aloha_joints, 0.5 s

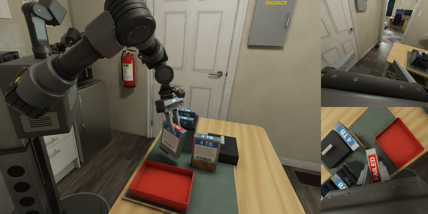R joints 131 22 -132 110 -71 15 50, 532 -287 1023, 16 -29 -94, -89 -46 -1, 26. L joints 81 112 -29 143 -55 4 -57, 375 453 1259, 95 -15 -29, -20 -97 -16, 110. Torso joints 687. Camera 288 -846 1354, 29 88 -38, 95 -30 3
[1.422, 1.959, -0.512, 2.498, -0.952, 0.075, -0.995, 1.00, 2.283, 0.380, -2.302, 1.926, -1.233, 0.262, 0.870, 0.23, 0.687]

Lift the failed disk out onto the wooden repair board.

[1.423, 1.959, -0.513, 2.499, -0.951, 0.074, -0.996, 1.00, 2.212, 0.383, -2.307, 1.941, -1.212, 0.193, 0.906, 0.12, 0.687]
